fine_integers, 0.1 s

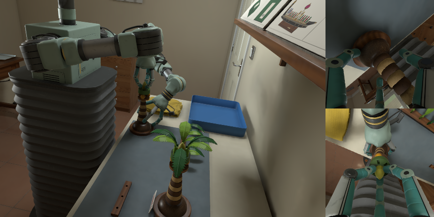R 335 116 262, -1 0 -100, -7 -100 0, 19, tips 0 -18 146, 15 9 146, -14 9 146. L 353 126 74, -55 -32 -77, 10 -94 32, 99, tips 0 58 146, 50 -29 147, -49 -29 147. Base. Camera 571 -909 648, -12 89 -43, 98 18 10
33454,11593,26226,31367,-1175,-142,1854,0,-1783,14577,1463,885,14573,-1442,879,14608,35269,12625,7425,26755,47,-8299,9901,0,5768,14649,4987,-2896,14666,-4948,-2862,14661,0,0,0

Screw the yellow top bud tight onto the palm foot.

33464,11545,26206,29578,-10558,-157,351,0,-1626,14423,935,784,14375,-1055,529,14413,35156,12678,7111,26688,60,-8417,10846,0,5788,14647,6110,-3589,14501,-4981,-2872,14660,-5,-5,1
